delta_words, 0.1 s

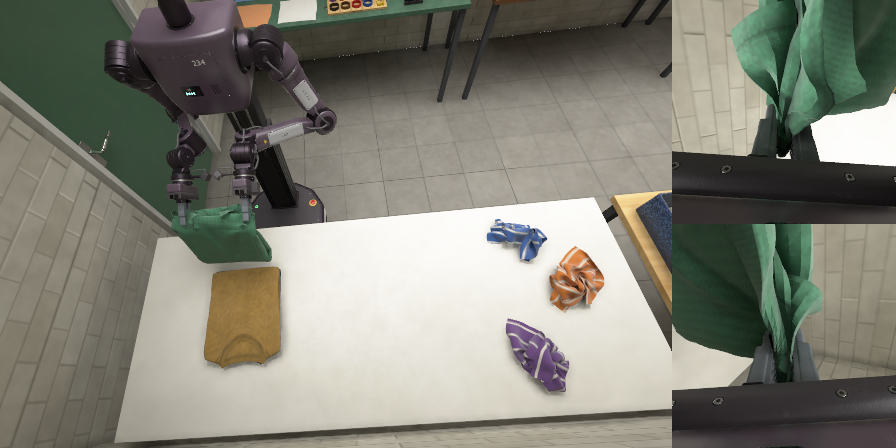R -575 884 477, 2 47 -88, 0 -88 -47, 13. L -366 883 483, 2 47 -88, -1 88 47, 10. Base. Camera 2014, -8 89 45, 100 9 0

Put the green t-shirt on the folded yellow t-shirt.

R right 2 down 11 near 2 tipaway 1 close 5 L right 2 down 11 near 4 tipaway 1 close 3 B500500500
